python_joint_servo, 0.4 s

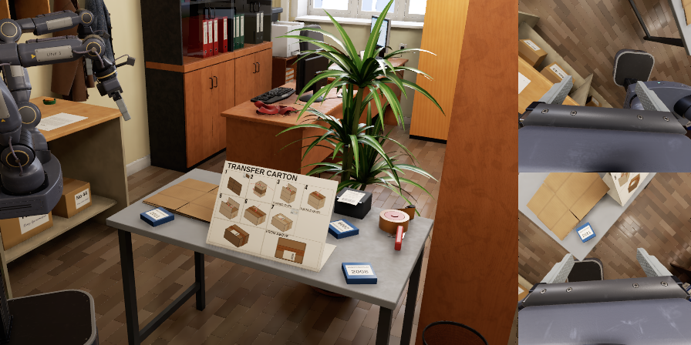R joints -4 -6 -4 90 -19 75 -3, 414 -330 468, 34 0 -94, 0 -100 0, 110. L joints 10 -5 -2 81 -20 98 -17, 328 402 472, 0 0 -100, 0 -100 0, 110. Torso joints 562. Base. Camera 292 -2044 932, 30 88 -37, 95 -32 2
right.servo_j([-0.062, -0.101, -0.070, 1.566, -0.339, 1.316, -0.047])
right.gripper.move(0.110)
left.servo_j([0.183, -0.087, -0.042, 1.421, -0.348, 1.719, -0.292])
left.gripper.move(0.110)
torso.move(0.562)
base.move(0.000, 0.000, 0.000)

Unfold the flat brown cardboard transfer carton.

right.servo_j([-0.063, -0.099, -0.069, 1.565, -0.340, 1.317, -0.044])
left.servo_j([0.184, -0.085, -0.044, 1.419, -0.347, 1.717, -0.294])
base.move(0.024, 0.028, -0.030)
